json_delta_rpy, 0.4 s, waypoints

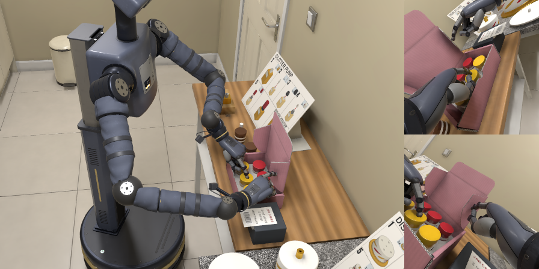R 630 -233 119, 43 56 -70, 44 55 71, 0, tips 33 78 95, 29 109 121, 5 40 64, -10 37 59, -22 38 55. L 496 -93 55, 17 -8 -98, -91 38 -19, 0, tips 32 -78 94, 29 -111 121, 5 -40 64, -10 -38 59, -22 -37 54. Base. Camera 610 -1308 1187, -16 77 -62, 97 23 4

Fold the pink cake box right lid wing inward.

{"right": {"position": {"x": 29.0, "y": 43.3, "z": 0.0}, "rotation": {"roll": -0.1, "pitch": -0.1, "yaw": 0.4}, "thumb": {"thumb_x": 0.0, "thumb_y": -0.1, "thumb_z": 0.0}, "index": {"index_x": 2.6, "index_y": 1.3, "index_z": -0.6}, "middle": {"middle_x": 0.0, "middle_y": 0.0, "middle_z": -0.1}, "ring": {"ring_x": 0.0, "ring_y": 0.1, "ring_z": -0.2}, "little": {"little_x": 0.2, "little_y": 0.0, "little_z": 0.0}}, "left": {"position": {"x": -0.6, "y": 1.7, "z": -4.0}, "rotation": {"roll": 0.6, "pitch": 0.8, "yaw": 0.0}, "thumb": {"thumb_x": 0.7, "thumb_y": -0.3, "thumb_z": -0.1}, "index": {"index_x": 0.0, "index_y": 7.0, "index_z": 2.0}, "middle": {"middle_x": 0.0, "middle_y": 0.0, "middle_z": -0.1}, "ring": {"ring_x": -0.1, "ring_y": 0.0, "ring_z": 0.0}, "little": {"little_x": 0.3, "little_y": 0.0, "little_z": -0.2}}, "base": {"forward": -0.1, "left": 0.0, "turn_left": 0.0}}
